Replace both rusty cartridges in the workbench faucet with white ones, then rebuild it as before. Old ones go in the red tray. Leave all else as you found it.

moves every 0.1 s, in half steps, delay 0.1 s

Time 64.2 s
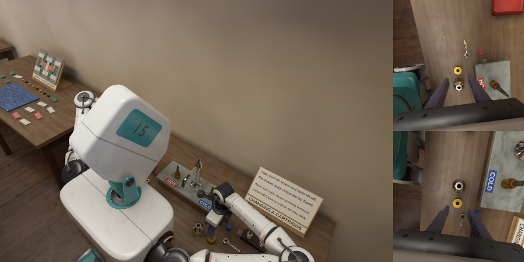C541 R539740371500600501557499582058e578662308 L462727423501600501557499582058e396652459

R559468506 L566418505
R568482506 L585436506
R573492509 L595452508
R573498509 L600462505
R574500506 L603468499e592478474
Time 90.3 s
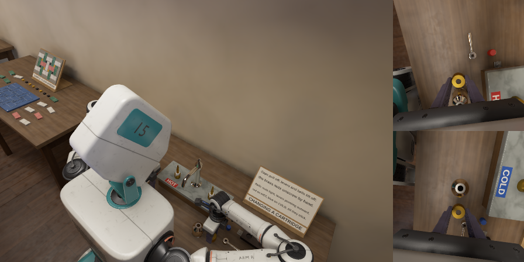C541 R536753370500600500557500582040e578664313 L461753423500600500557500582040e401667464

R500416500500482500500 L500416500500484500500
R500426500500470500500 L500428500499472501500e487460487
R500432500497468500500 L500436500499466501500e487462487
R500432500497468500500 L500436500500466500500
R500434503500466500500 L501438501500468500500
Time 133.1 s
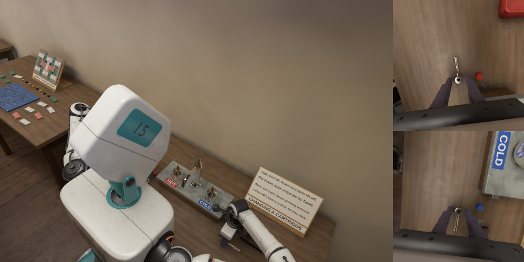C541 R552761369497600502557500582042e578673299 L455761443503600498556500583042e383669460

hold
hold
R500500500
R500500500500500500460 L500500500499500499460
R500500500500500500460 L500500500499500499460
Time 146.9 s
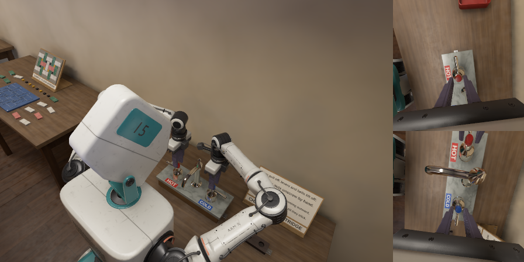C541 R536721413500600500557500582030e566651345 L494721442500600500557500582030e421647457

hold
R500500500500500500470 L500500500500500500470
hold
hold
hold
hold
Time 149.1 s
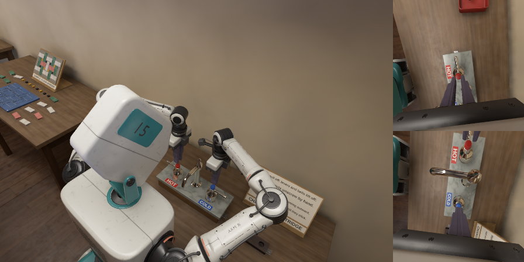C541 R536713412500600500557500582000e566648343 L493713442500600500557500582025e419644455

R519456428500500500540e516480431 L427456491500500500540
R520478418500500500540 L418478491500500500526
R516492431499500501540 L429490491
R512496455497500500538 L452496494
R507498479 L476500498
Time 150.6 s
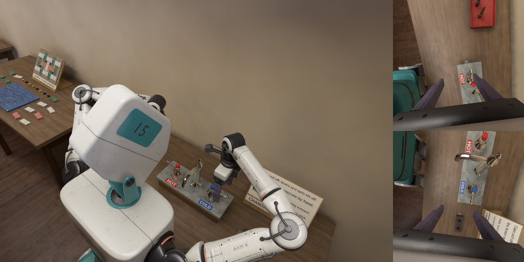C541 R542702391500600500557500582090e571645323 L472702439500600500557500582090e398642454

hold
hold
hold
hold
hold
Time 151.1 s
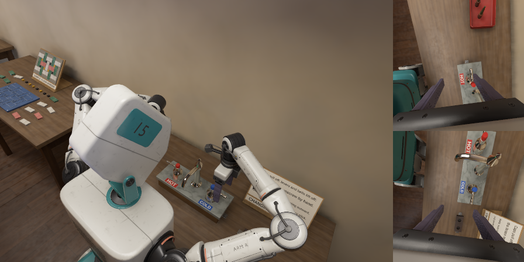C541 R542702391500600500557500582090e571645323 L472702439500600500557500582090e398642454

done
